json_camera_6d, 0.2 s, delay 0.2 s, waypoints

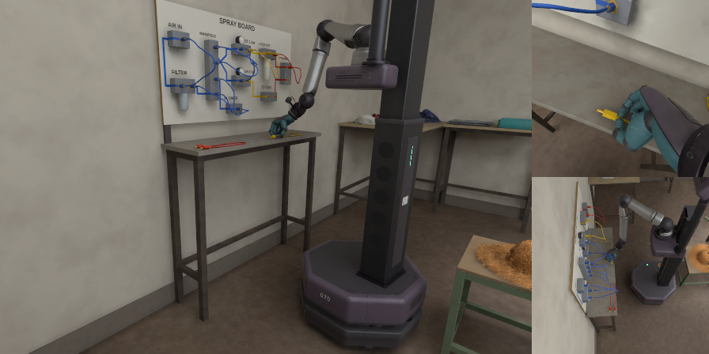R 46 -192 1578, -27 96 -5, -75 -17 63, 0, tips 18 36 106, 19 52 108, 7 44 68, -10 40 61, -21 40 55. Base. Camera 996, 2 -97 -25
{"arm": {"position": [0.046, -0.192, 1.578], "rotation": [-0.599, -0.211, -0.773, -0.755, -0.175, 0.632], "gripper": 0.000, "thumb": [0.018, 0.036, 0.106], "index": [0.019, 0.052, 0.108], "middle": [0.007, 0.044, 0.068], "ring": [-0.010, 0.040, 0.061], "little": [-0.021, 0.040, 0.055]}, "base": [0.000, 0.000, 0.000]}

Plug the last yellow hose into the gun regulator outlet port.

{"arm": {"position": [0.047, -0.213, 1.573], "rotation": [-0.603, -0.210, -0.769, -0.750, -0.179, 0.637], "gripper": 0.000, "thumb": [0.018, 0.040, 0.104], "index": [0.020, 0.047, 0.105], "middle": [0.007, 0.044, 0.065], "ring": [-0.010, 0.041, 0.058], "little": [-0.021, 0.040, 0.053]}, "base": [0.000, 0.000, 0.000]}
